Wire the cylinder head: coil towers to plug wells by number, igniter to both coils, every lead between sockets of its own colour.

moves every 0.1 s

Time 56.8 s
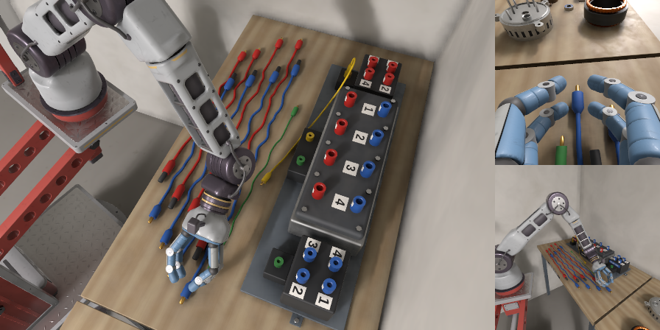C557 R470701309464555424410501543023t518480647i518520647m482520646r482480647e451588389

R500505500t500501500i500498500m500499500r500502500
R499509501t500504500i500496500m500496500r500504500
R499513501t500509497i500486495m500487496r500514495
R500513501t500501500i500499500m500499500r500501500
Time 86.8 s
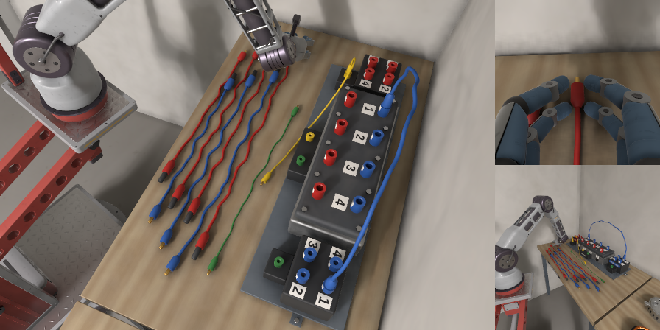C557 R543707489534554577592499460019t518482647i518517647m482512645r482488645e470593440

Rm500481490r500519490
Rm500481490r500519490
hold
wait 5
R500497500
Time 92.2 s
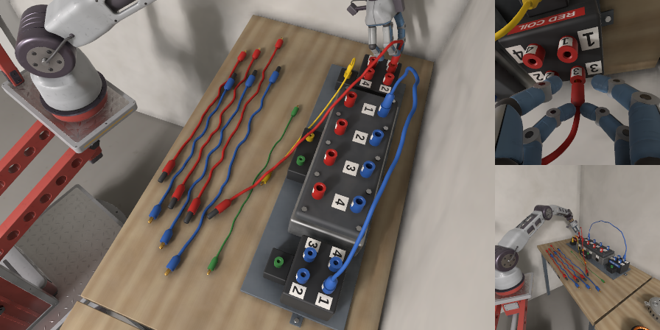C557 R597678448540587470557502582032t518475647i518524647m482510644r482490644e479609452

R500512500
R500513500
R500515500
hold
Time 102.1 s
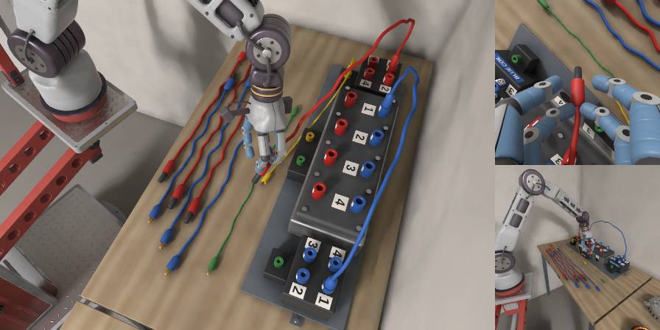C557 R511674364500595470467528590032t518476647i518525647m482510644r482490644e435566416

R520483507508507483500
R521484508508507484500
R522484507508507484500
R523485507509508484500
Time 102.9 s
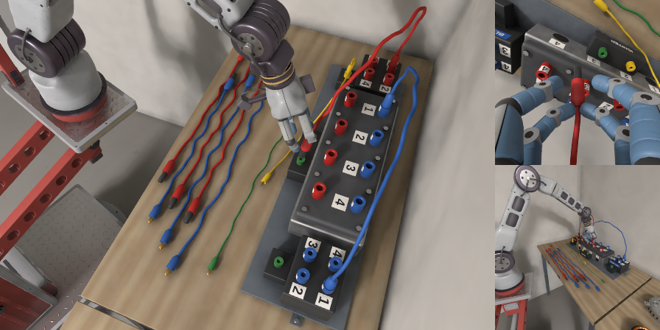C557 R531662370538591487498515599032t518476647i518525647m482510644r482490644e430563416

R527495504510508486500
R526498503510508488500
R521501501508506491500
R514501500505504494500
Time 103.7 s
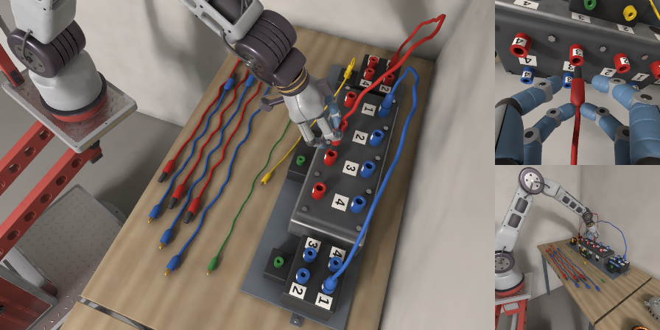C557 R543661371555583493513500599032t518476647i518525647m482510644r482490644e433565413

hold
hold
hold
hold
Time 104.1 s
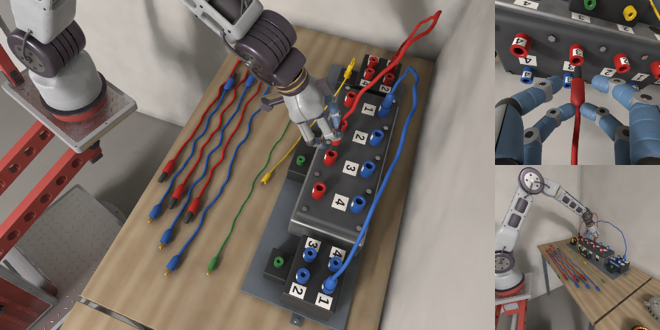C557 R543661371555583493513500599032t518476647i518525647m482510644r482490644e433565413

hold
hold
hold
R500501499
R500503499
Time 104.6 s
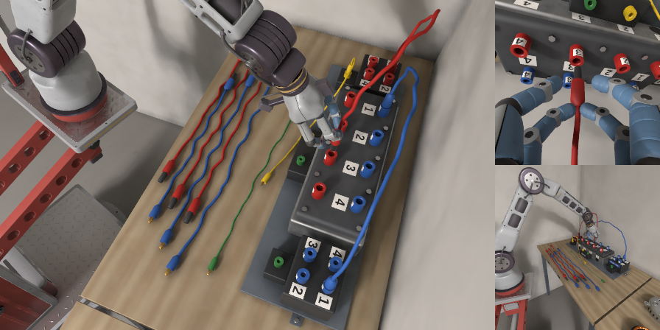C557 R543661370555583493513500599032t518476647i518525647m482510644r482490644e433565413

R500506499
R500508500
R500508500
R500509500
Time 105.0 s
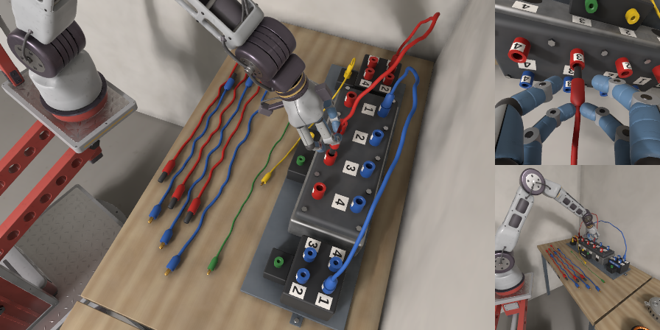C557 R543664370555583493513500599032t518476647i518525647m482510644r482490644e434566412

R500511500
R500514500
R500515500
R499516500
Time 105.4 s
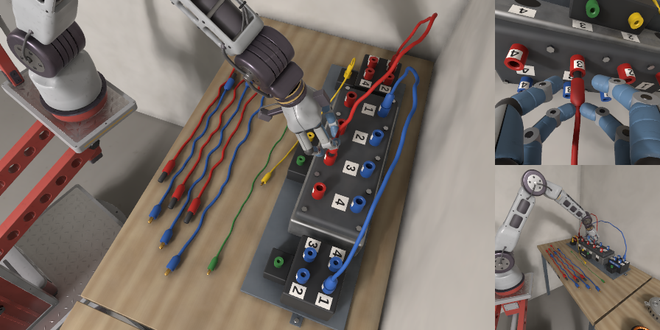C557 R543669370555583493513500599032t518476647i518525647m482510644r482490644e436567412

R500518500
R499517500
R500520501500499502500
R499522501
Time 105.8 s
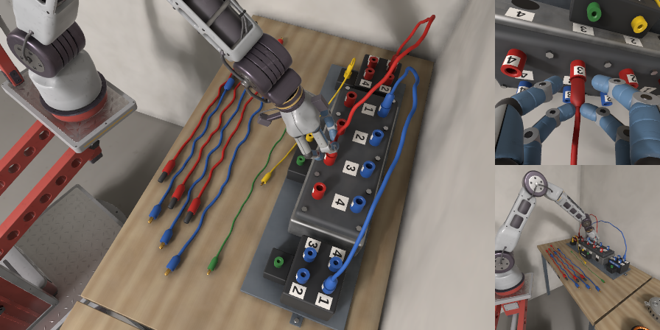C557 R544672370556583493512501599032t518476647i518525647m482511643r482490644e437568411

R500517500
R499513500
R499508500
R499503500
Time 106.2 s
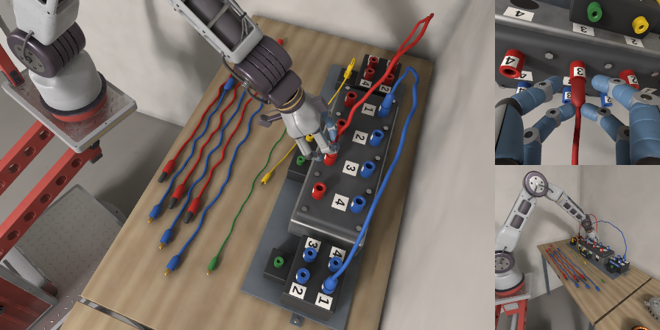C557 R544672370556582493512501599032t518476647i518525647m482511643r482490644e437568411

R499500500
R499497500
R499497500
hold
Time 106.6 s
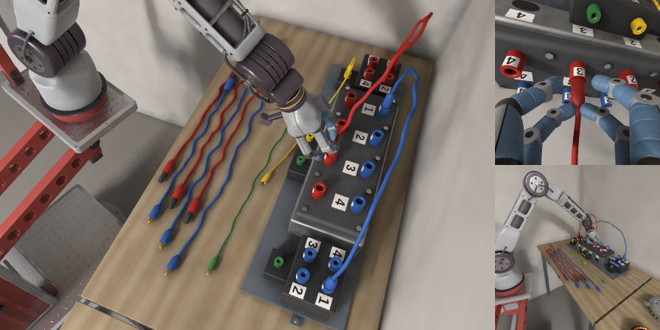C557 R543671370554584493512500599032t518476647i518525647m482510644r482490644e437568411

hold
hold
hold
hold
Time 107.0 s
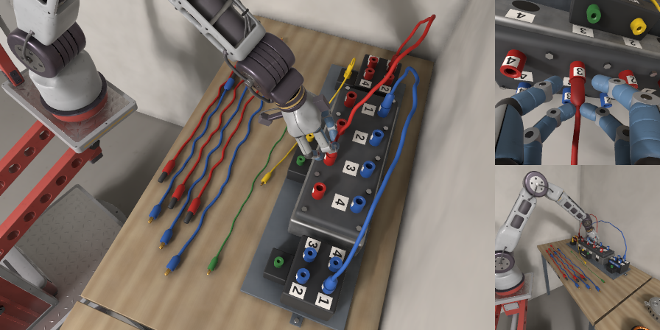C557 R543671370554584493512501599032t518476647i518525647m482510644r482490644e437568411

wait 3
Rt500504500i500497500m500506503r500494503
Ri500495500m500511503r500489503
Ri500496500m500513503r500487503
R498500501m500508501r500492501
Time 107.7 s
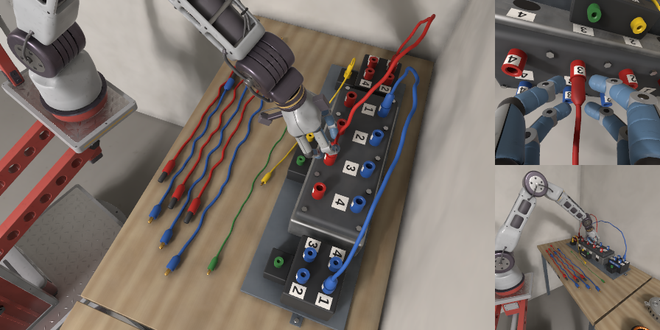C557 R543671370555584493512501599025t518480647i518521647m482518647r482482647e437568411

R494500501m500502500r500498500
R488499501
R481497501499499502500
R474495501496497506500m500499500
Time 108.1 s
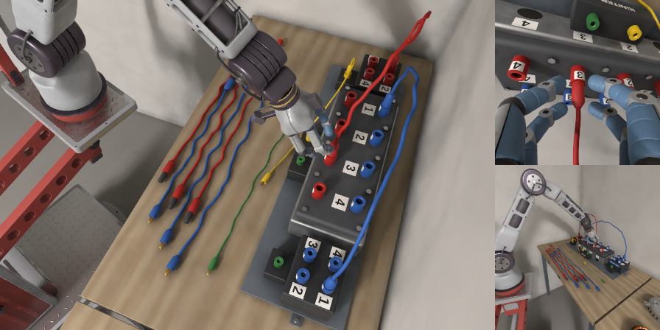C557 R539670371554584493511501599024t518480647i518520646m482521647r482479647e434566412

R469496498494494510500
R467500493492491512500
R468504488491490514500
R469506487490490515500
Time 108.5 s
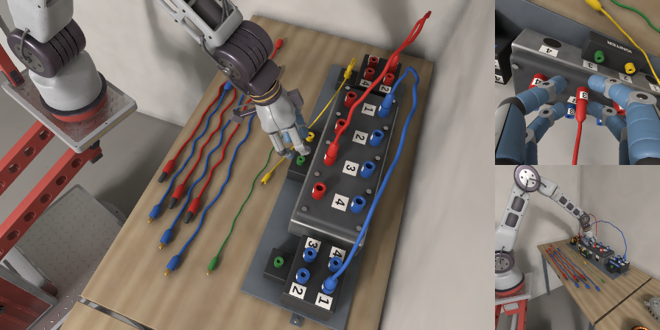C557 R526670369541590490499512599024t518480647i518520646m482520647r482479647e428563414

R470506486490490515500
R470507486491490515500
R471508486491490515500
R471508487491490515500
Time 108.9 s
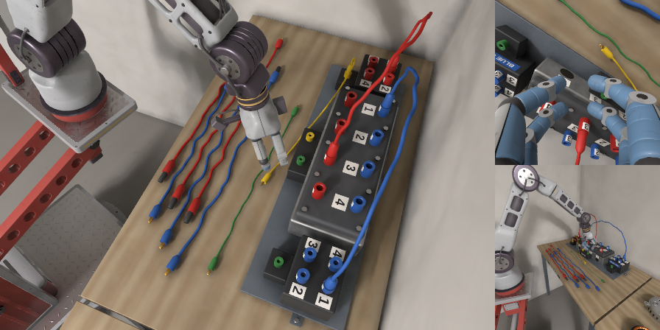C557 R513673363524596483482522596024t518480647i518520646m482520647r482479647e427563414

R471507487490490514500
R471508486490490514500
R472509486490490514500
R472509486491490515500
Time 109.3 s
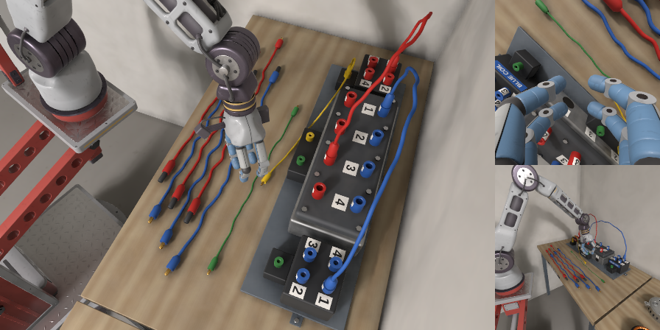C557 R501676358508596473463528589024t518480647i518520646m482520647r482479647e427562414

R472508487491490515500
R472509487490490515500
R473509487490490514500
R473510487490490514500
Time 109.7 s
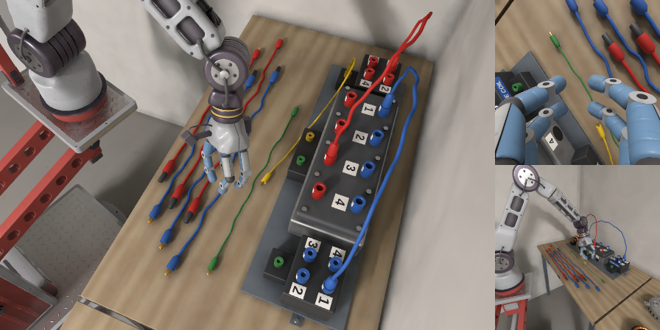C557 R489679353493592462445529579024t518480647i518520646m482520647r482479647e428563414

R473510487490490514500
R473511488490490515500
R474511488491490515500
R474512488491490515500
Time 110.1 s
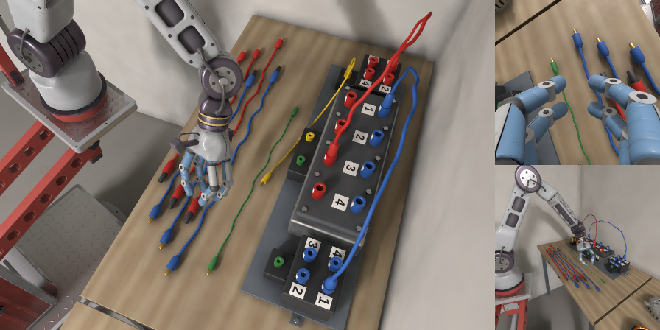C557 R477683348481584449429525566024t518480647i518520646m482520647r482479647e430564413

R474513488490490514500
R474514489490490514500
R475515489490490514500
R476517489490490514500
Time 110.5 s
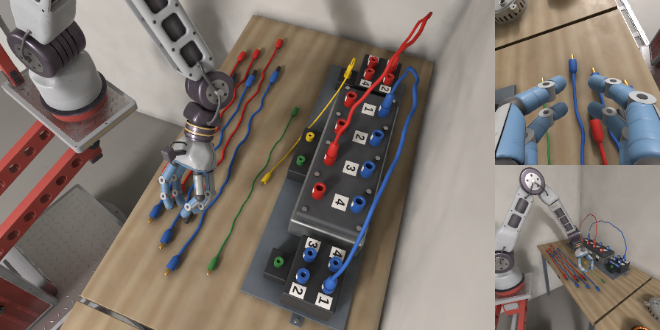C557 R466689343474572436416516552024t518480647i518520646m482520647r482479647e434566411

R477520490490490514500
R480523492491490514500
R485522494492491513500
R491518497494493509500
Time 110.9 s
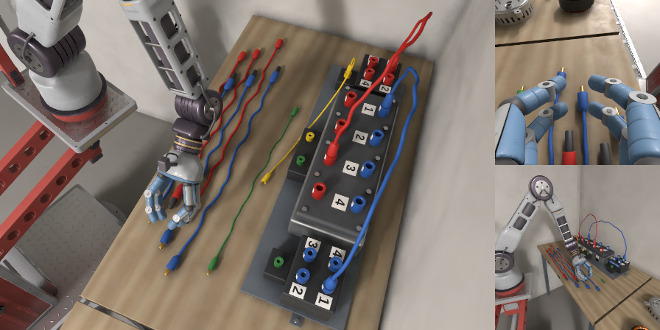C557 R458697340471559424408504539024t518480647i518520646m482520647r482479647e442573406

R496512499496496505500
hold
hold
hold
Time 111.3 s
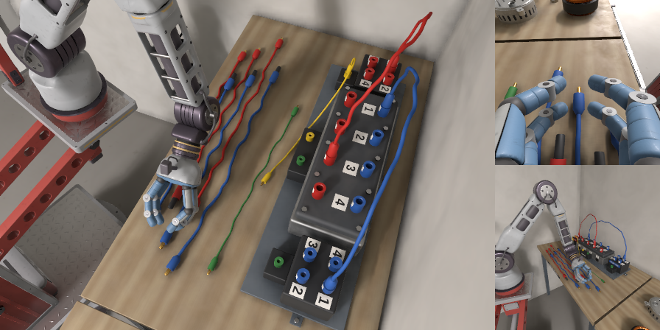C557 R457700339471555421406501535024t518480647i518520646m482520647r482479647e446576405

hold
R499506500500502500500t500502500i500499500m500498500r500502500
R499512500500503501500i500498500m500499500
R499517500500503501500t500510496i500486495m500486495r500515495
R500516500500502500500t500502500i500499500m500499500r500502500
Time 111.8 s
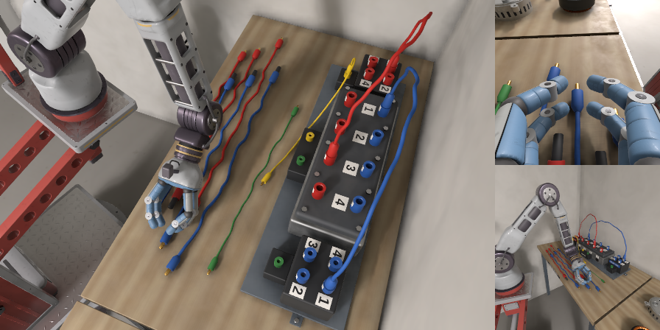C557 R456703339468554422408501538016t518484646i518516646m482516646r482484646e449579403

R500512500i500500501m500500501r500501500
R500507500t500510496i500486494m500486494r500514494
Rt500499501i500501501m500501501r500498501
Rt500497501
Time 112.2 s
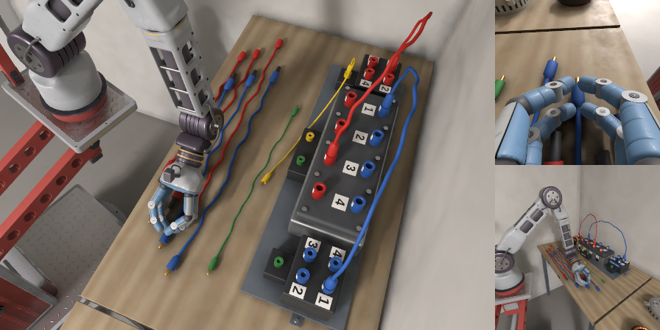C557 R456707339468554423408501539001t518491644i518507643m482511644r482490644e452582402

Rm500506503r500493503
Rm500503501
Rr500499500
Rt500491500i500509500m500481491r500520491
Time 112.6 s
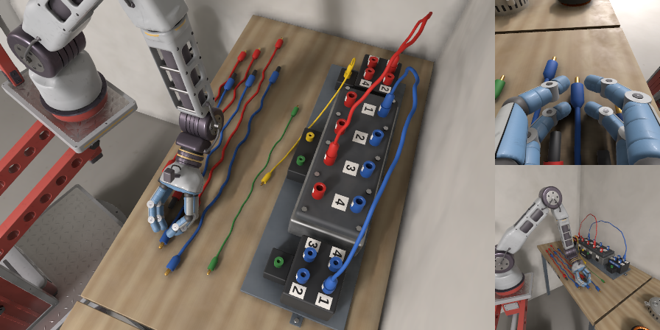C557 R456707339468554423408501539016t518484646i518516647m482516647r482484647e452582402

Rm500480491
Rm500481490r500519490
Rm500481490r500519490
hold
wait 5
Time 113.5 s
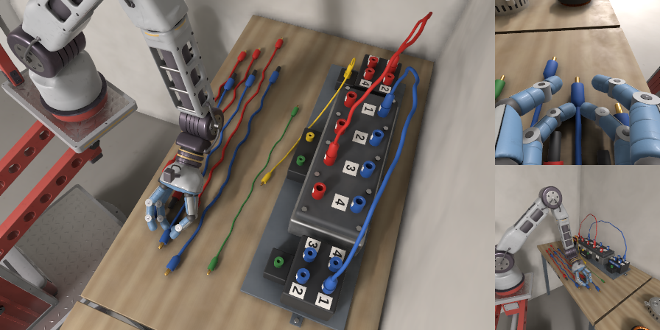C557 R456707339468554423408501539033t518475646i518525646m482510644r482490644e452582402

R500497501
R500492500500500499500
R499482500503501494500
R498474499505501489500
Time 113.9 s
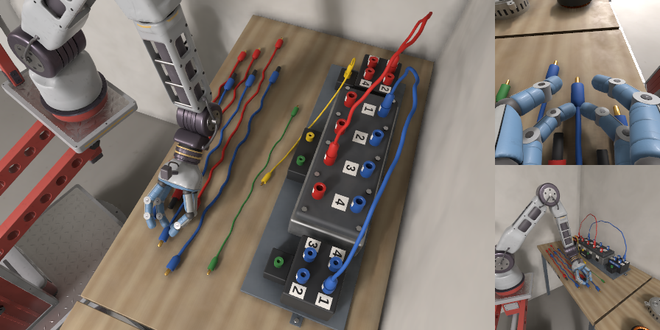C557 R456702340470558424408505540033t518475646i518525646m482510644r482490644e448579403

R501470497507502485500
R508472494508502483500
R516476492509503482500
R522481490508504482500
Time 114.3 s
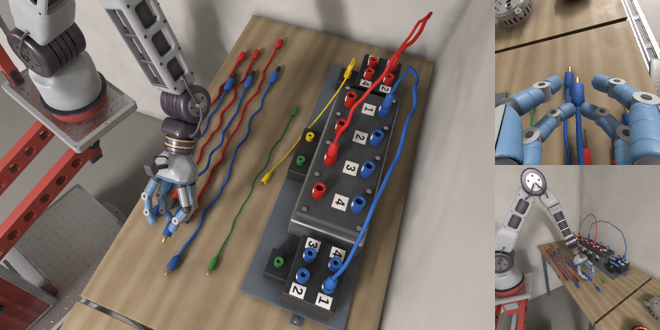C557 R461692337483571431413522544033t518475646i518525646m482510644r482490644e432567407

R526485489508505483500
R527486490509505483500
R527487490509506483500
R527488490509507483500
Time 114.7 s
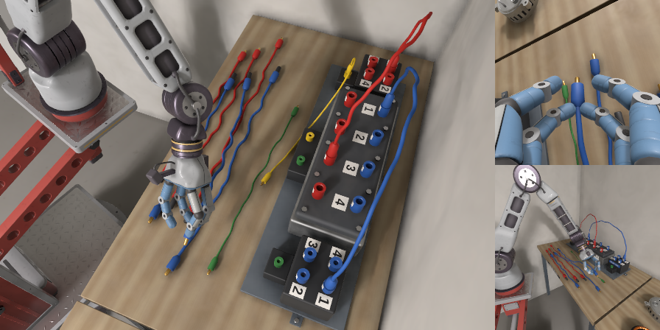C557 R472687333496580440424536554033t518475646i518525646m482510644r482490644e426564407

R527490490509507483500
R528490490509507484500
R529490490509508484500
R529490490510509485500
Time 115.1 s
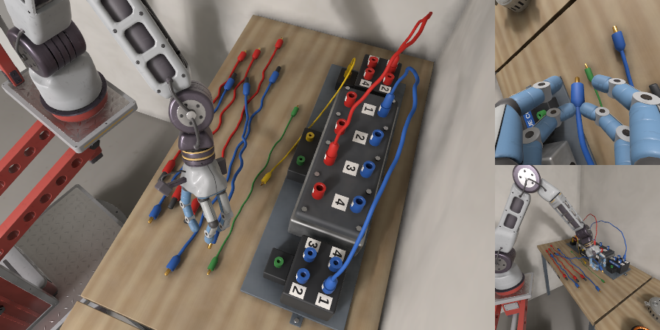C557 R484683329509586450441545567033t518475646i518525646m482510644r482490644e425564405

R528490491510509485500
R528491491510510485500
R529491491510510486500
R530491492510511486500
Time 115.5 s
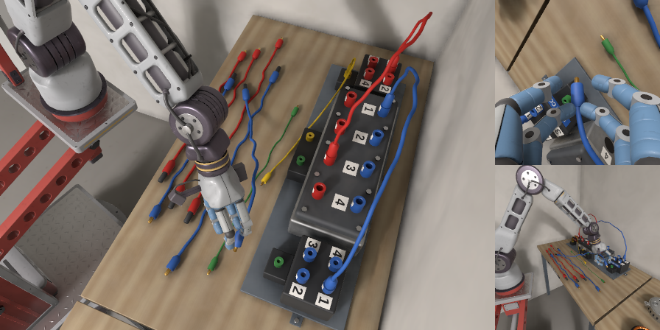C557 R495679325520589459460545580033t518475646i518525646m482510644r482490644e426566401

R530491492510511487500
R530491492510512487500
R530492492511512488500
R530492492511512488500
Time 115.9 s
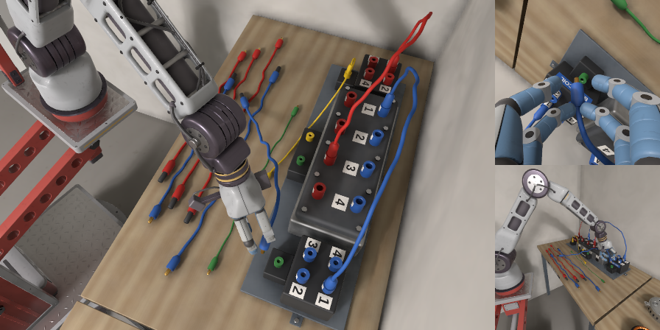C557 R508676321530590467482539590033t518475646i518525646m482510644r482490644e429569397

R531493492511512489500
R532493492512513490500
R532493492512513490500
R532493492512513491500
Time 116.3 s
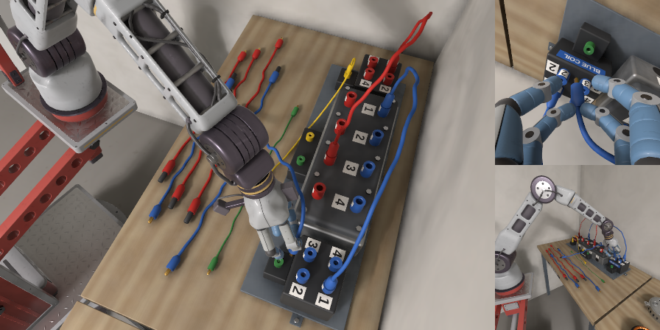C557 R521673317537589475504525597033t518475646i518525646m482510644r482490644e434574392

R532494493512513491500
R533496493512514492500
R532498493512514493500
R530499493511513494500
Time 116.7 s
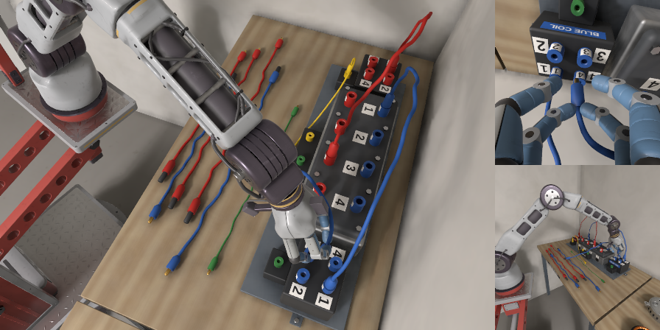C557 R534672314543589482525508597033t518475646i518525646m482510644r482490644e441581387

R523500494509509496500
R515501496506506497500
R507502498
R502500500501501499500
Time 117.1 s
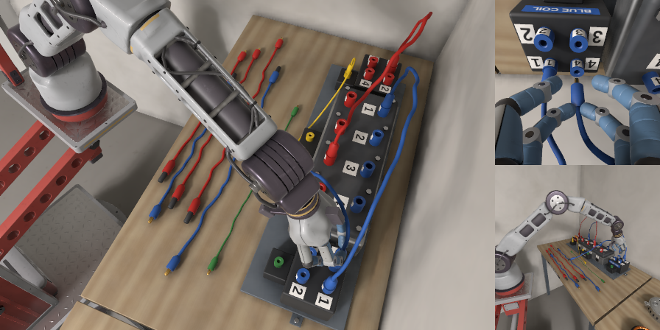C557 R539672313545588485532500595033t518475646i518525646m482510644r482490644e445587383

R500500500
hold
hold
hold
R500501500
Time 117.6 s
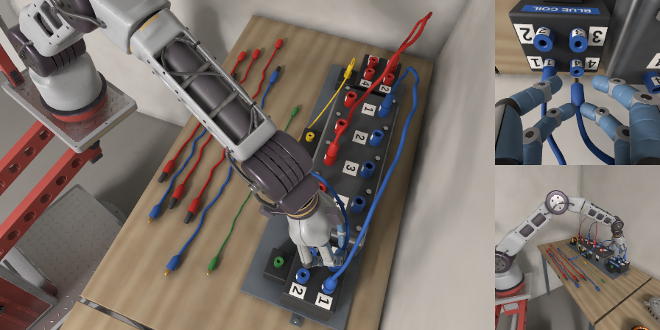C557 R539672313545588485532500595033t518475646i518525646m482510644r482490644e445587383

R500504500
R500507500501500500500
R500508500
R500508500
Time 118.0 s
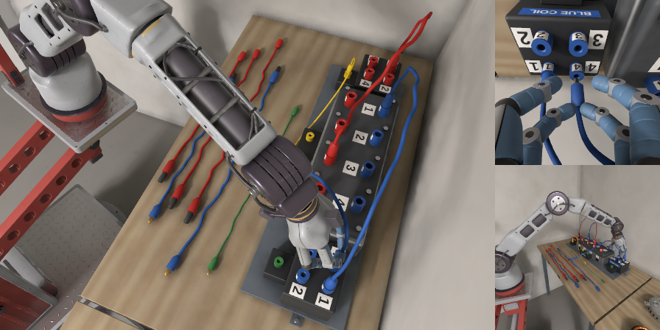C557 R539675313545588485532499595033t518475646i518525646m482510644r482490644e445588383

R501508500
R501511500
R500513500
R499513501
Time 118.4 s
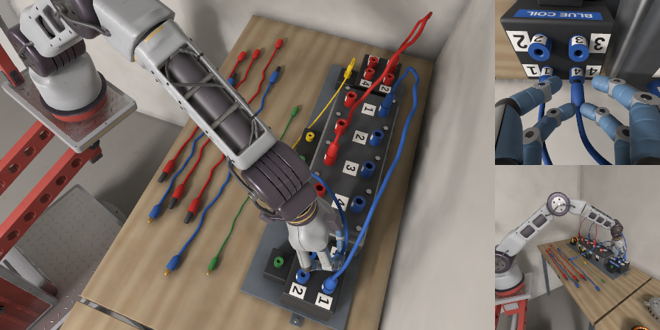C557 R539678313545588485532499595033t518475646i518525646m482510644r482490644e446588382

R499515501
R500514500
R500516500
hold
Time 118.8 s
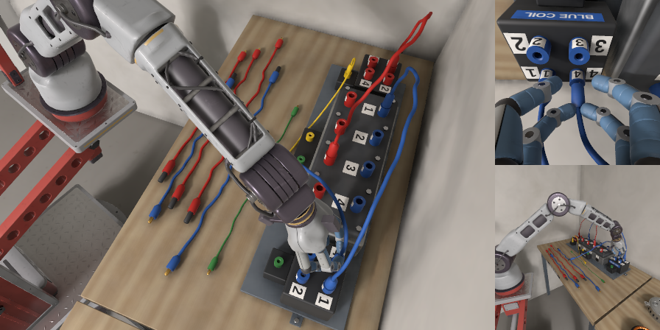C557 R539680313546587485532500595033t518475646i518525646m482511644r482490644e446589382

hold
R500506501
R500502501
R500499501
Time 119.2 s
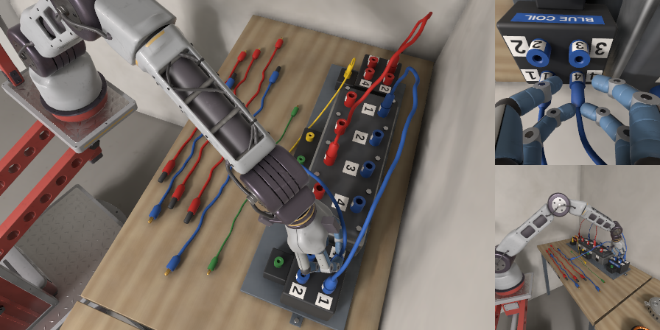C557 R539680313546588485532499595033t518475646i518525646m482510644r482490644e446589382

R500497501
hold
hold
hold
Ri500501500m500518503r500482503
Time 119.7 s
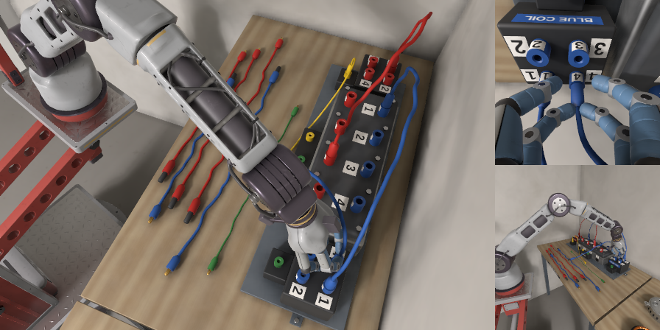C557 R539680313545588485532499595033t518475646i518525646m482510644r482490644e446589382

Rt500497500i500503500m500525502r500476502
R500498500m500527502r500473502
Rm500510501r500487501
Rm500499500r500492501
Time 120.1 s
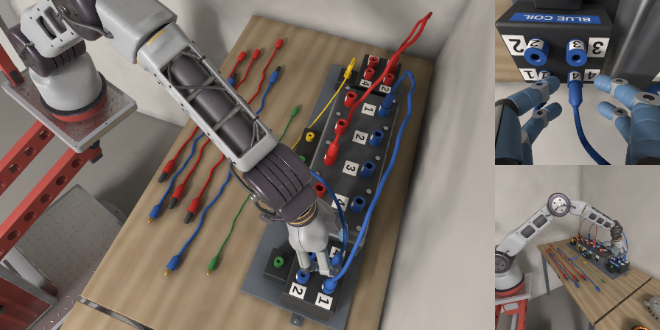C557 R540680313545588486532499595038t518472646i518527647m482533647r482472646e446589382

Ri500501500m500495500
R498499499
R497499499m500498500
R493499500
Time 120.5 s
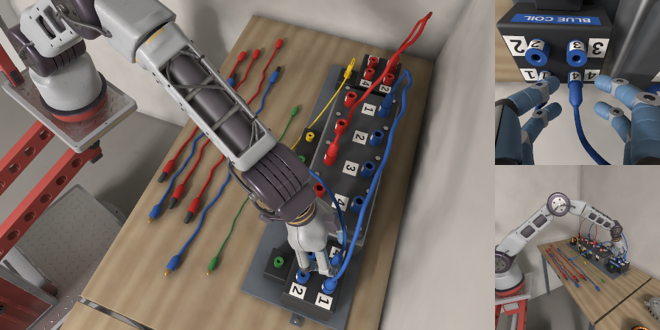C557 R539679313545588486532499595039t518472646i518528647m482529647r482471647e446589382

R489499502
R481497505501502502500
R474495510504504505500r500502500
R472495518507506509500r500505500
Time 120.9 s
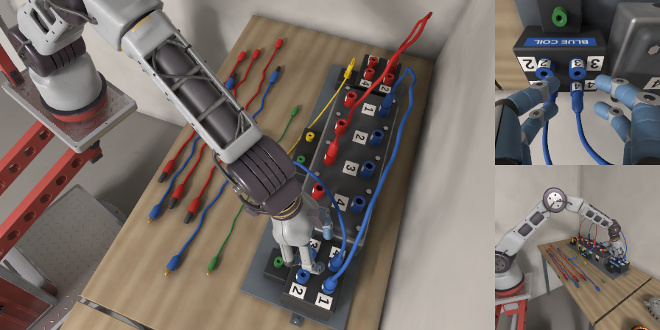C557 R531678316541590487536497593039t518472646i518528647m482528647r482468647e442584384

R476497527510508511500
R482501535511508513500
R485503537512509514500
R487504538512509514500
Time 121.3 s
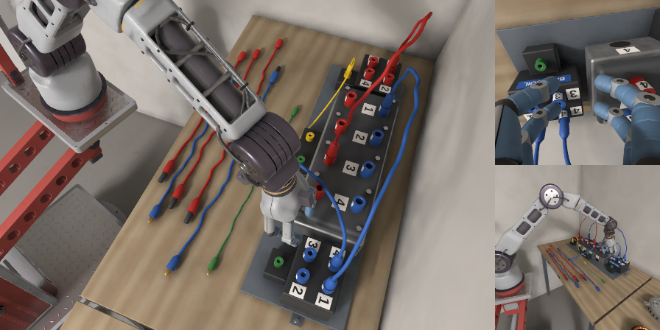C557 R523678331524597498548490587039t518472646i518528647m482528647r482471647e441581389

R488503538512509514500
R488504538512509514500
R489504537512509513500
R490505537511509513500
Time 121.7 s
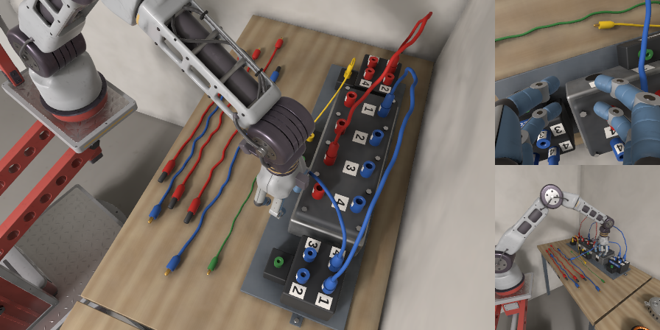C557 R519680347507599513561486578039t518472646i518528647m482528647r482471647e444581392

R490505538512509513500
R490506538512509514500
R490505536512509514500
R491506537512508514500
